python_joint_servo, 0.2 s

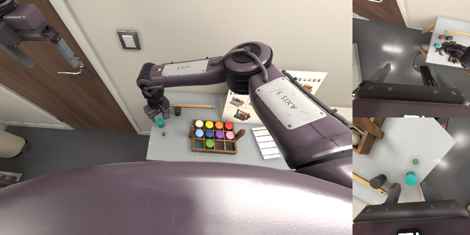R joints 84 -9 -115 67 -66 4 130, 454 89 101, 0 0 -100, -61 79 0, 56. L joints -10 139 23 109 -77 47 129, 421 334 472, 0 0 -100, 0 -100 0, 110. Torso joints 888. Base. Head 0 62. Camera 120 3 729, 47 0 -88, 0 -100 0
right.servo_j([1.471, -0.155, -1.998, 1.163, -1.149, 0.066, 2.266])
right.gripper.move(0.056)
left.servo_j([-0.168, 2.423, 0.393, 1.901, -1.345, 0.821, 2.252])
left.gripper.move(0.110)
torso.move(0.888)
base.move(0.000, 0.000, 0.000)
head.move(0.000, 1.083)

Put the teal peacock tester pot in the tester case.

right.servo_j([1.473, -0.149, -1.997, 1.169, -1.150, 0.065, 2.266])
head.move(0.002, 1.081)
